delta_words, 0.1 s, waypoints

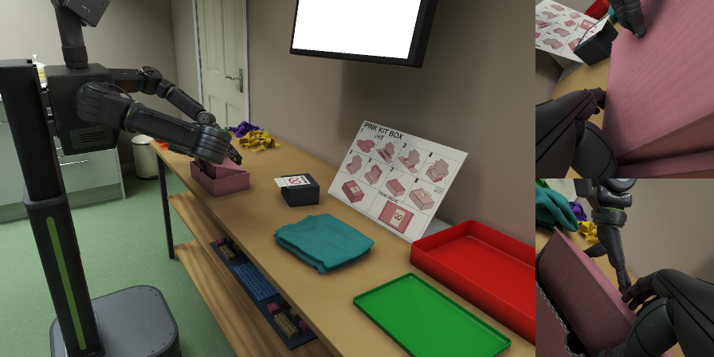R -218 523 1360, 22 93 31, 55 -38 75, 58, tips 13 4 105, 17 76 105, 3 74 105, -10 69 102, -23 71 92. L -188 578 1492, 0 100 0, -82 0 57, 81, tips 13 31 89, 17 -111 89, 3 -111 90, -10 -111 88, -26 -105 70. Base. Camera 1379, 0 40 92, 100 0 0

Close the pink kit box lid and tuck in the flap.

R left 9 down 6 near 9 tipaway 0 open 3t499500500i500502500m500502500r500503500l500502500 L left 1 down 1 ccw 1t500500501i503501501m500500500r500500500l501500500 B500501500
